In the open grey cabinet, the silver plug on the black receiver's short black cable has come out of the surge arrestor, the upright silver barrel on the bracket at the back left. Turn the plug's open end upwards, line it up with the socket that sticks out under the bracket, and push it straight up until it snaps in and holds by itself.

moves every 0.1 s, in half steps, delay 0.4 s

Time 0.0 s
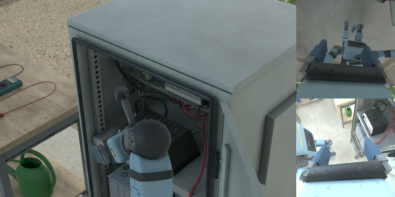C533 R478664466460559570583490555094e491724384 L364654552500600500573500432094e280655524

hold
R500496500 L500496500
R500488500e500488500 L500488500e500488500
R500476500e501476497 L500476500e498474501
R500466500e501464497 L499464498e498462501
R499456498e501458502 L499456498e502458499
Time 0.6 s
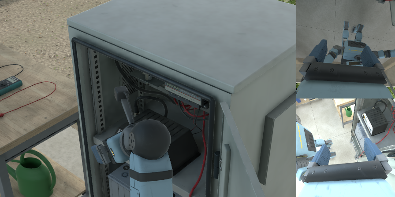C533 R478664466460559570583490555094e491724384 L364654552500600500573500432094e280655524

R500446500e498450505 L500448500e506458499
R500452500e497454504 L501452502e504460500
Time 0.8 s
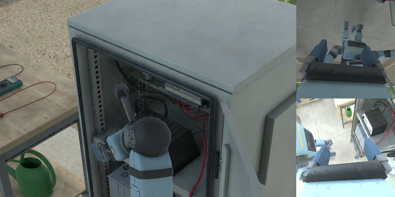C533 R478662466460559570583490555094e491722384 L364652552500600500573500432094e280654523

R498460501e500460500 L501460502e500460500
R500462500e500462500 L500462500e498460501
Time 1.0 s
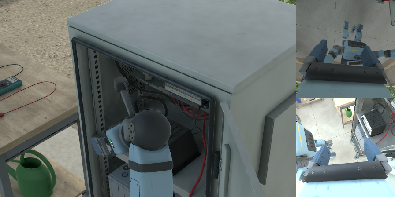C533 R478657466460559570583490555094e491718384 L364647551500600500573500432094e280650524

R500460500e500460500 L499460498e498460501
R500460500e500460500 L500460500e500460500
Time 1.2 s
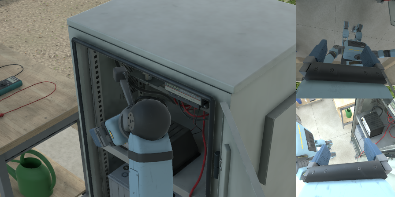C533 R478651466460559570583490555094e491713385 L364641551500600500573500432094e280645523

R500460500e500460500 L500460500e500460500
R500460500e500460500 L500460500e500460500
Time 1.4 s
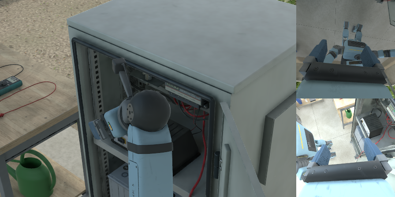C533 R478647466460559570583490555094e491708385 L364637552500600500573500432094e281640523

R500462500e500460500 L500462500e500460500
R500462500e500462500 L500462500e499460498
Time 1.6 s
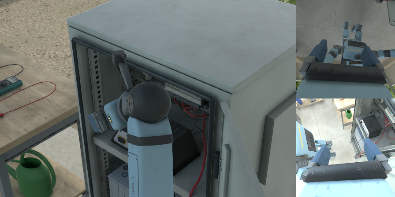C533 R478642466460559570583490555094e491704385 L364633552500600500573500432094e281636524

R500462500e500462500 L500462500e500460500
R500460500e500460500 L500460500e500460500
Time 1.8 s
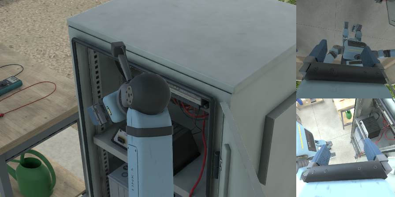C533 R478638466460559570583490555094e491699385 L364628552500600500573500432094e281631524

R500460500e500460500 L500460500e500460500
R500464500e501462497 L500464500e498460501
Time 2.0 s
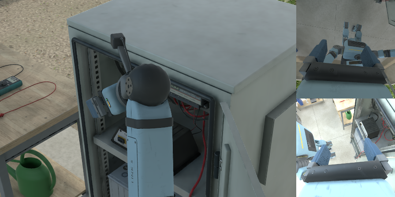C533 R478634466460559570583490555094e491695385 L364624552500600500573500432094e281627524

R500472500e502468495 L500472500e494460501
R500484500e502480495 L500482500e494472501
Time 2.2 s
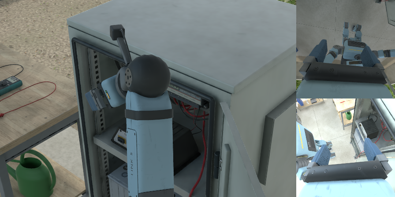C533 R478629466460559570583490555094e491690385 L364619552500600500573500432094e281622523

R500494500
hold
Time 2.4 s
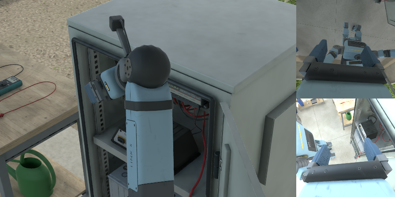C533 R478625466460559570583490555094e491686385 L364615552500600500573500432094e281618523

hold
hold
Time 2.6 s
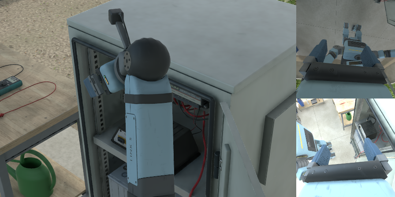C533 R477622466460559570583490555094e491682384 L364612552500600500573500432094e280613523

hold
R483518502492502502500
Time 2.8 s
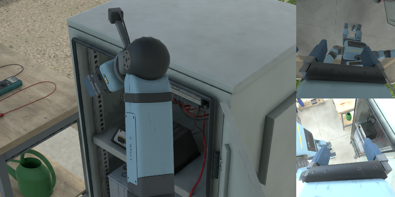C533 R477622466460559570583490555094e492681384 L364612551500600500573500432094e280612524

R467540505482506504494
R458566501483508506500
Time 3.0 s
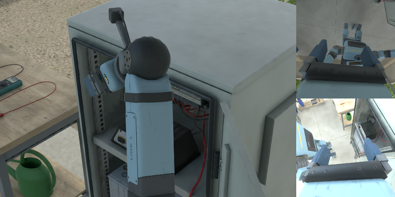C533 R478622466460559570583490555094e491681384 L364612552500600500573500432094e280612524

R454588493491510509494
R461600488500508513500
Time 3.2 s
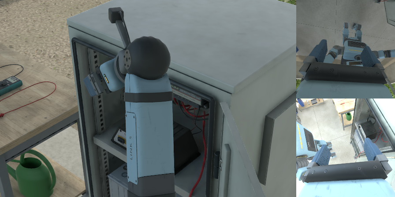C533 R477622466460559570583491555094e491681384 L364612552500600500573500432094e280612524

R468604485505506520494
R476606487510504529500e490574407
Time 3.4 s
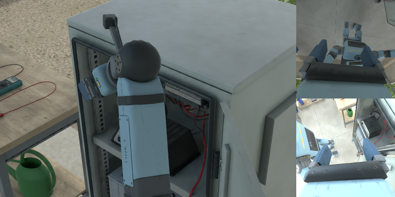C533 R473628467461564567585496553088e492682383 L364612552500600500573500432094e280612524

R482606495511504537494
R487602509509506547500
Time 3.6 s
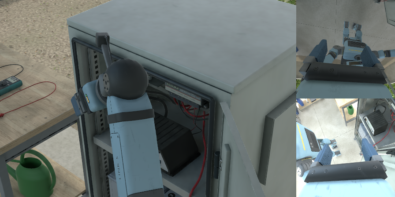C533 R467639466461564567587500550082e493688378 L363612552500600500573500432094e280612524

R490600520505508555500
R496594533501512562500
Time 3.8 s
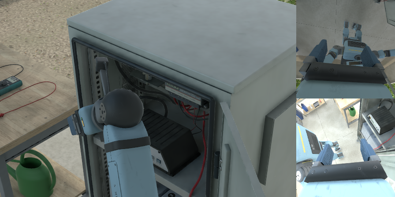C533 R464650464458558569587507548076e493696370 L364612552500600500573500432094e280612524

R501584544499516565500
R506572553495518567500
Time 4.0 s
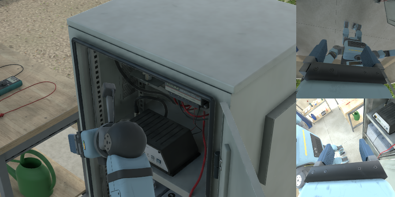C533 R463659464452551572587515547070e491704359 L364612551500600500573500432094e280612524

R507560559492518566500
R507552565490518565500
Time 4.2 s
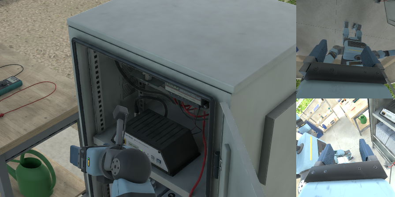C533 R461673467444535575582537544070e489711351 L364612552500600500573500432094e280612524

R507546570489520563500
R511538573487522564500e511518532
